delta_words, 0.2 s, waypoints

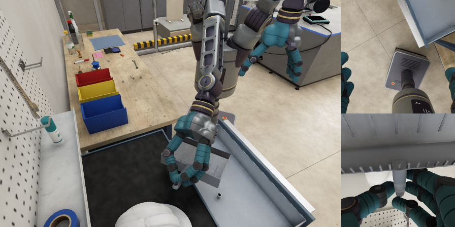R 35 620 367, -33 60 -73, 87 -10 -47, 15, tips 0 -19 230, 37 12 233, 0 24 234, -37 -2 228. L 465 475 836, 0 100 0, -100 0 7, 202, tips 0 120 232, 37 -117 234, 0 -117 234, -37 -117 234. Camera 1741, 0 66 75, 100 0 0

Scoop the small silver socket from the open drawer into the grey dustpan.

R right 60 up 10 near 10 tipnear 1 ccw 6 tipleft 1 close 14t500521490i500489495m500479493r500500500 L right 0 tipaway 0
